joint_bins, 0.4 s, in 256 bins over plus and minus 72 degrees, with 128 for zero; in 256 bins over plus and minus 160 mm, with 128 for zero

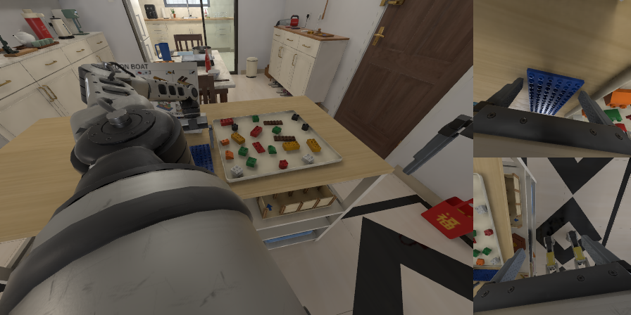R joints 112 9 -88 86 -69 96 -102, 402 27 263, 0 0 -100, 0 -100 0, 110. L joints 92 104 -117 70 118 -91 35, 173 585 19, -13 -49 -86, 97 -25 0, 109. Torso joints 370. Base. Head 62 44. Camera 79 72 446, 34 63 -70, 88 -47 0

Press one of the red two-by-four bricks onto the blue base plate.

128 128 128 128 128 128 128 255 127 138 150 142 120 113 140 252 128 128 128 128 128 128
